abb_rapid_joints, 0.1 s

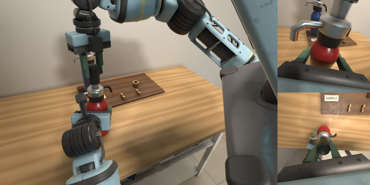R joints 155 9 -108 61 -55 95 73, 581 -62 268, -2 2 -100, -42 -91 -1, 35. L joints 68 4 -28 103 -129 66 -21, 580 -61 111, 41 -84 -36, -90 -44 0, 78. Torso joints 329. Base. Camera 297 292 504, 28 -77 -58, -92 -38 6
T_ROB_R: MoveAbsJ [154.6,9.2,-108.4,61.2,-54.7,95.1,72.9], vmax, fine, tool0;
T_ROB_R: g_MoveTo 34.7;
T_ROB_L: MoveAbsJ [68.0,4.1,-28.3,102.6,-128.6,65.9,-20.6], vmax, fine, tool0;
T_ROB_L: g_MoveTo 78.2;
Set_torso [329.1];
Set_base [0.0,0.0,0.0];

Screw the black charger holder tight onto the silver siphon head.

T_ROB_R: MoveAbsJ [157.2,7.7,-113.9,60.8,-50.5,93.6,100.7], vmax, fine, tool0;
T_ROB_R: g_MoveTo 26.5;
T_ROB_L: MoveAbsJ [68.2,4.0,-28.2,102.6,-128.6,66.1,-20.3], vmax, fine, tool0;
T_ROB_L: g_MoveTo 68.6;
Set_base [-0.2,-0.1,0.0];
